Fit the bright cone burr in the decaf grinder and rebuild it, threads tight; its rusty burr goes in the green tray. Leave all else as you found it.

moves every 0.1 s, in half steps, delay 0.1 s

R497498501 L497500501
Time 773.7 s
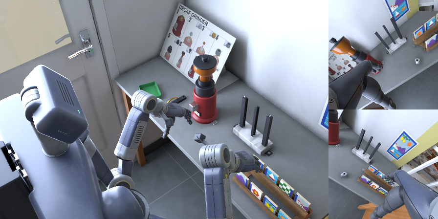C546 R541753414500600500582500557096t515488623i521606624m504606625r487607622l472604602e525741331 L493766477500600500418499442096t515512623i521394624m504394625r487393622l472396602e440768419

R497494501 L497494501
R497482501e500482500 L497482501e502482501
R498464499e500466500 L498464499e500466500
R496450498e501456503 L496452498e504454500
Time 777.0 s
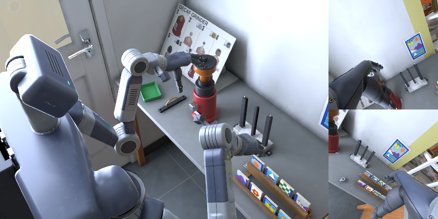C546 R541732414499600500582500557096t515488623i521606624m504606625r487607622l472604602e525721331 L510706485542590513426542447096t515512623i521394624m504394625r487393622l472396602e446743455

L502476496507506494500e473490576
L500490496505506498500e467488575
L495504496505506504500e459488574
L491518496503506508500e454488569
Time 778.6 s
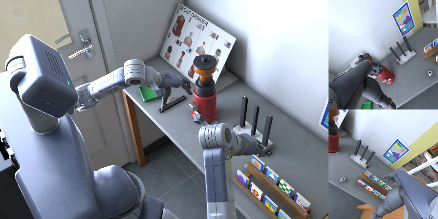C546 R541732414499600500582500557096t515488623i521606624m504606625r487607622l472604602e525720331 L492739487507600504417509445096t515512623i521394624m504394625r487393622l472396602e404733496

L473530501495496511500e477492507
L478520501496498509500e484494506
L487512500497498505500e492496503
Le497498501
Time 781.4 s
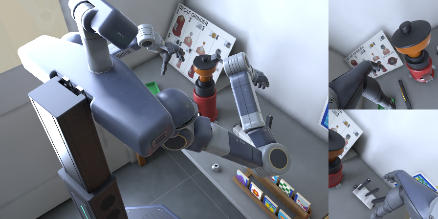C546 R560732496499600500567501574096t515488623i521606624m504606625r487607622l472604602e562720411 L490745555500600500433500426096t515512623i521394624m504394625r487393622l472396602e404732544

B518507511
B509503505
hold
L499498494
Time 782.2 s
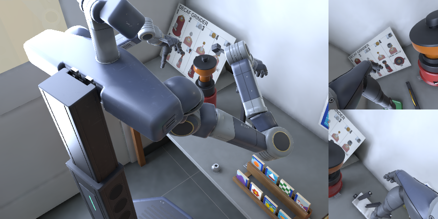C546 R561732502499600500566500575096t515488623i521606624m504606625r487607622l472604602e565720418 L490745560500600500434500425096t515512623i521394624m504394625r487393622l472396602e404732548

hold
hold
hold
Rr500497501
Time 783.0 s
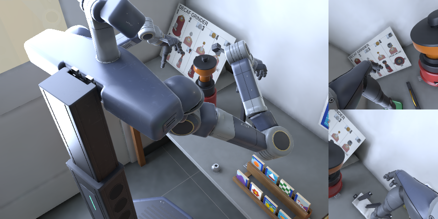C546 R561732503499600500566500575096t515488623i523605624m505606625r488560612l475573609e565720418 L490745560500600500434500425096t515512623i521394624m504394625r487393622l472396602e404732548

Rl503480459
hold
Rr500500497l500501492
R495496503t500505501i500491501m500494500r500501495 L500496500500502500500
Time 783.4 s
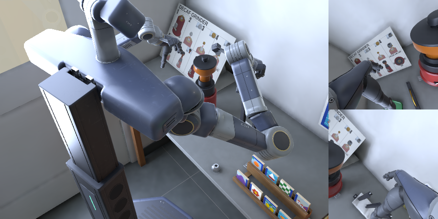C546 R561732502499600500566500575096t515488623i523606624m506606625r490539570l479538563e565720418 L490745560500600500434500425096t515512623i521394624m504394625r487393622l472396602e404732548

R482486513500496500500t500512501i500485501m500488500r500501496 L502482507500506500500
R463472527500492500500t500512501i501487500m500488500 L504466514500514500500
R443458542500486500500t500513500i501489500m500488500 L508446522500532500500
R432450553500482500500t500512500i500488500m500488500 L510434529500546500500
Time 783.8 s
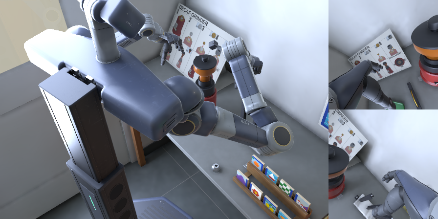C546 R553727508499600500561501579074t515502624i524589625m506592625r490540566l478539560e567716427 L491738563499600500425499434096t515512623i521394624m504394625r487393622l472396602e405727552

R426450556500478500500t500513500i500487500m501488500e506454582 L512430530500554500500
R425450558500476500500t500512500i500488500m501488500e501448581 L510436526501556498500
R426452556500474500500t500511500i500495500m500488500 L508450519501546498500
R423458556500472500500t500509500i500495500m500495500 L504468511501532498500
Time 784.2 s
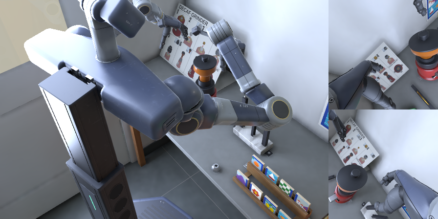C546 R538716521500600499546501589044t515517624i524574625m507577625r490540566l478539560e567706445 L494725569499600500406500467096t515512623i521394624m504394625r487393622l472396602e405718557

R422470558502472501500t500502500m500495500 L502484504498516499500
R430486551502474501500t500503500
R456510532502482501500t500505499i500497499m500496499r500500499l501500499
R483524512503490500500t499500500i500499500m500499500r499500500e497510500
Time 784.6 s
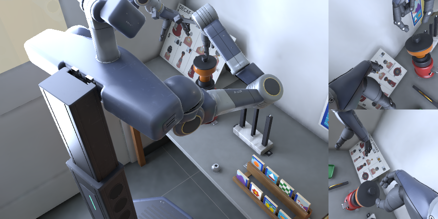C546 R524713532499600499529501596034t515522624i524571625m507571625r490540566l479539560e562703458 L494723570500600500404500474096t515512623i521394624m504394625r487393622l472396602e406717558

R496518499t500500501r499500500e502508491
Rt500499500i500501500r500500501e501504496
R501500496i500501500r501500500
hold
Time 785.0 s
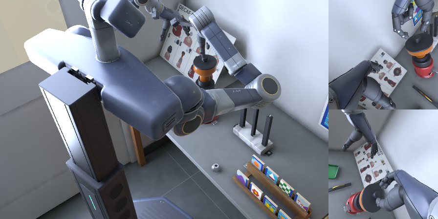C546 R523716532500600500527500596034t515523624i524571625m507571625r490540566l479539559e562704457 L494723570500600500404500474096t515512623i521394624m504394625r487393622l472396602e406717558

hold
hold
R501498496
R499498494
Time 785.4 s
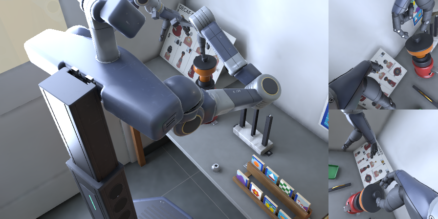C546 R523716533499600500527500596034t515523624i524571625m507571625r491540566l479539559e562704457 L494723570500600500404500473096t515512623i521394624m504394625r487393622l472396602e406717558

hold
hold
R501518496
R501536496t500503500i500496500m500496500
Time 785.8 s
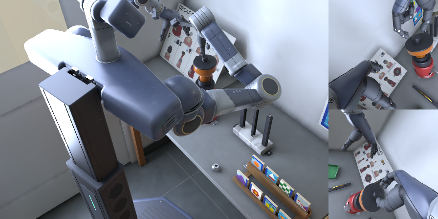C546 R523719532500600500528500596034t515523624i524571625m507571625r491540566l479539559e563705456 L494723570500600500404500473096t515512623i521394624m504394625r487393622l472396602e406717558

R501538496t500504500m500495500
R498528496500500500500i500495500m500495500
R498518496t500503500i500495500m500495500
Rt500503500i500496500m500495500
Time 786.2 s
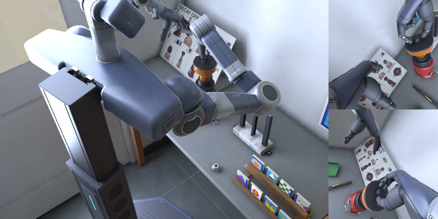C546 R523724532500600500528500596024t515526624i524566625m507565625r491540566l479539559e562709454 L494723570500600500404500473096t515512623i521394624m504394625r487393622l472396602e406717558

R498502499t500503500i500495500m500495500
Rt500499500i500495500m500500499
R500500497i500495500
Rt500506499i499499499m500497499
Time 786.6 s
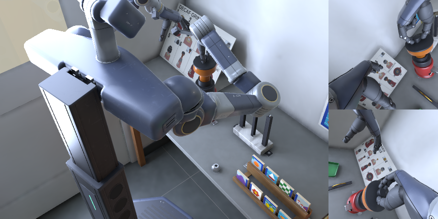C546 R523724532500600500528500596022t515525624i524561626m507564625r491540566l479539559e562709454 L494723570500600500404500473096t515512623i521394624m504394625r487393622l472396602e406717558

R500496497t501511498i499499499m500494499r500500497l500500498
R500480497t501509498i499500499m500496499l500500497
R497458497t501508498i499497499m499495498r500500497
R488440496500496500500t501509498i499496499m499494498r499500497l501501497
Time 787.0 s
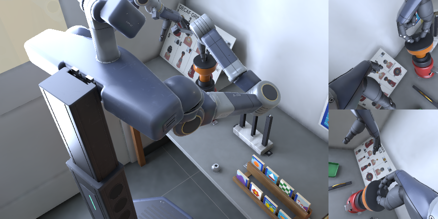C546 R523718532499600500527500596020t515528624i523563625m506563625r491540563l479539556e562707455 L494723570500600500404500473096t515512623i521394624m504394625r487393622l472396602e406717558

R475434493500492500500t500510498i499495499e497456526 L498498496
R445454489500490500500t500512497i500494498m500493497r500500497l501501498e488464534
R416486483500486500500t500513497m500492497r500501497l500500498e479484539
R407522481500484500500t501514496i499494498l500500498e475510534
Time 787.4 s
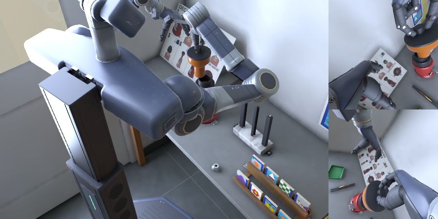C546 R512711530499600500520500598019t515528624i524561625m506562625r490540560l479540554e560700463 L494723570500600500404500473096t515512623i521394624m504394625r487393622l472396602e406717558

R414550482500486500500r500501497l500500498e480526522
R429572483500486500500l500501498
R442584486500486500500r500501498
R455592489500488500500
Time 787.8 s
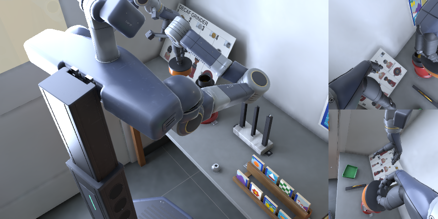C546 R496726527500600499509501600019t515528624i523562625m506563625r490541557l478541551e555708466 L494723570500600500404500473096t515512623i521394624m504394625r487393622l472396602e406717558

R465596490500488500500e492556478
R472598490502488501500r499502499l500501500e495554468
R478600492502488501500e496554463
R487602494500490500500e495552462
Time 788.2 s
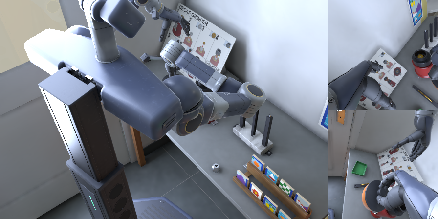C546 R489751526500600499499501600019t515528624i523562625m506563625r490543556l478542551e553720460 L494723570500600500404500473096t515512623i521394624m504394625r487393622l472396602e406717558

R491602495500492500500e494548459
R495592496e495540462
R497578497502496501500e494532469
R500556497
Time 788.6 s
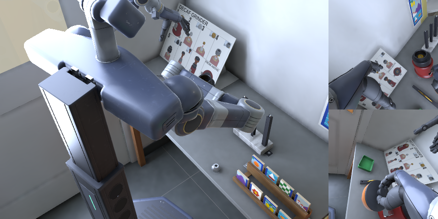C546 R488768526500600499496501600019t515528624i523562625m506563625r490543556l478542551e552729453 L494723570500600500404500473096t515512623i521394624m504394625r487393622l472396602e406717558

R500536497t500510498i499496499m500494498
Rt500503499i500499499m500498499
Rt500499500i500501500m500501500
Rt500498500i500502500m500502500
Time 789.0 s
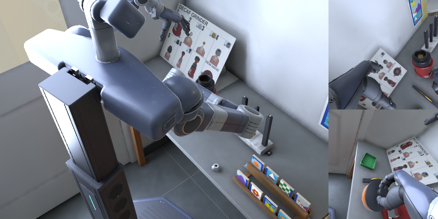C546 R488773526499600500495500600022t515527624i524563625m506564626r490543556l478542551e551731451 L494723570500600500404500473096t515512623i521394624m504394625r487393622l472396602e406717558

Rt500497500i500503500m500503500
Rt500496500i500504500m500504500
Rt500495500i500507500m500507500r500498504l501498503
Rt500497500m500505500r500499503l500499503
R500498497t500499500r500498506l500498505
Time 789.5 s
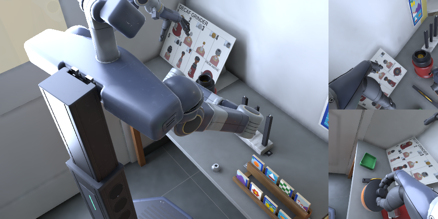C546 R488773526499600500495500600032t515522624i524569625m506570626r490542558l478541553e551731451 L494723570500600500404500473096t515512623i521394624m504394625r487393622l472396602e406717558

R500494497t500498500i500504500m500504500
R500474497t500489500i500512500m500512499r500500504
R504450498500504500500t500488500i500512500m500512499r500500502l501500502
R523428500500516500500m500508500r500500502e509470520
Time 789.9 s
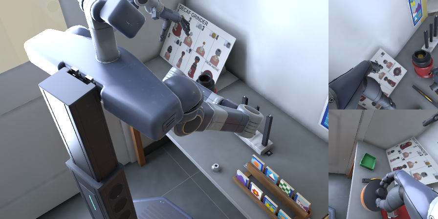C546 R488769526500600500496500600048t515516624i524578625m506579625r490541563l478539557e552730452 L494723570500600500404500473096t515512623i521394624m504394625r487393622l472396602e406717558

R545416505500532500500r500500502l501500502e508466525
R562420509500552500500t500499500r500500502e504472527
R571434511500568500500l500500501e496476533
R571446511500576500500r500499501l500500501e491478536
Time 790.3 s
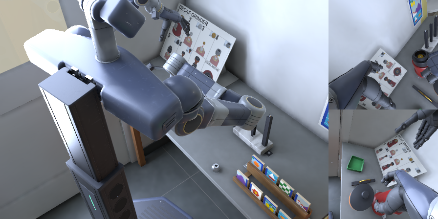C546 R499752528499600500526500597059t515509624i524583625m506584625r490541565l479539559e553723458 L494723570500600500404500473096t515512623i521394624m504394625r487393622l472396602e406717558

R566458510498580499500
R562468509498580499500
R561476508500580500500e479482539
R558486508500580500500e501440540
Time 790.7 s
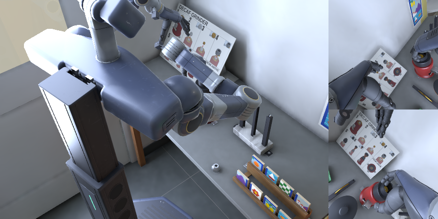C546 R513744530499600500575501566059t515510624i524583625m506584625r490540566l478539560e549720466 L494723570500600500404500473096t515512623i521394624m504394625r487393622l472396602e406717558

R553498507498578499500e519396541
R540518504500566497500e510416532
R523538500501550498500t500505500i500495500m500496500e494464521
R507542498500528500500m500495500e494486511
